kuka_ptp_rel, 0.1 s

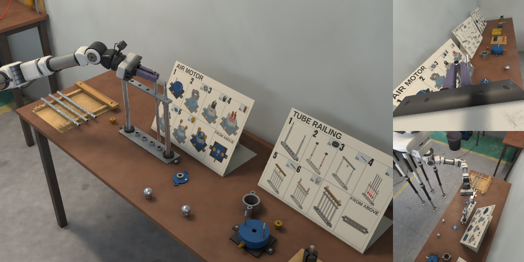R joints -40 72 73 107 105 38 -1, 819 -272 326, 46 -84 -29, -88 -48 0, 11. Torso joints 660. Base. Camera -95 -1387 1117, 58 57 -58, 70 -71 0

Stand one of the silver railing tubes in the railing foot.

PTP_REL {A1 -0.27, A2 -0.92, A3 0.84, A4 0.12, A5 1.11, A6 -0.58, A7 0.24}
GRIP(0.0)
